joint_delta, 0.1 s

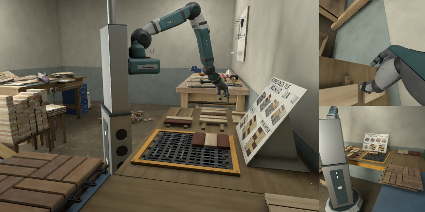R joints 6 56 110 -26 -28, 608 -56 73, 9 -29 -95, 96 28 0, 35, tips 15 12 125, 15 82 125, 6 43 74. Torso joints 806. Base. Camera -357 -1254 366, 38 90 -22, 92 -39 0

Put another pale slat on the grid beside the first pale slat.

R506500500501508500t500500500i500500500m500500499
